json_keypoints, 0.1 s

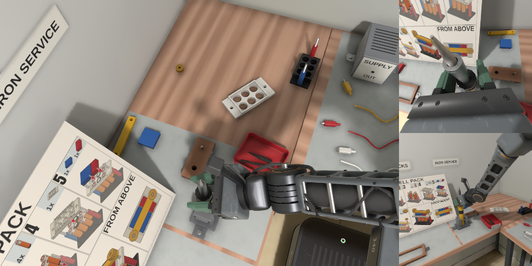R 586 6 174, 86 21 -46, 24 -97 0, 43. Camera 480 141 828, 21 -36 -91, -94 -34 -8
{"arm": {"points": [482.6, -19.1, 229.5, 578.3, 37.0, 173.8, 593.3, -24.6, 173.6]}}

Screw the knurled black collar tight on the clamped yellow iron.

{"arm": {"points": [489.2, -39.6, 230.4, 571.2, 35.2, 174.8, 598.6, -22.0, 174.5]}}
